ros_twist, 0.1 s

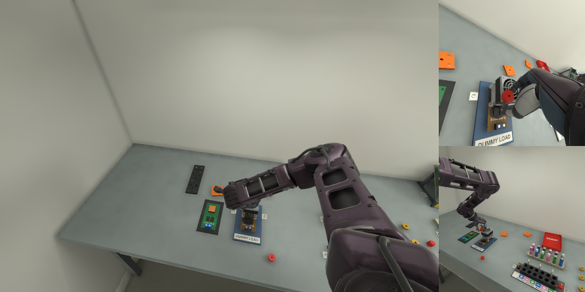R 443 -287 108, -1 1 -100, 38 -92 -2, 19, tips 12 18 104, 12 61 106, 5 37 62, -8 35 54, -18 32 49. Base. Camera 128 -37 758, 69 -30 -66, -41 -91 0

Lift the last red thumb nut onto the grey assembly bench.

twist: {linear: {x: -0.001, y: 0.004, z: 0.000}, angular: {x: -0.01, y: -0.03, z: -2.24}}
gripper: {position: 0.014}
thumb: {thumb_x: 0.001, thumb_y: 0.049, thumb_z: 0.000}
index: {index_x: 0.001, index_y: -0.056, index_z: 0.000}
middle: {middle_x: 0.000, middle_y: 0.000, middle_z: 0.000}
ring: {ring_x: 0.000, ring_y: -0.011, ring_z: 0.005}
little: {little_x: -0.003, little_y: 0.010, little_z: 0.012}
cmd_vel: {linear: {x: 0.000, y: 0.000}, angular: {z: 0.00}}
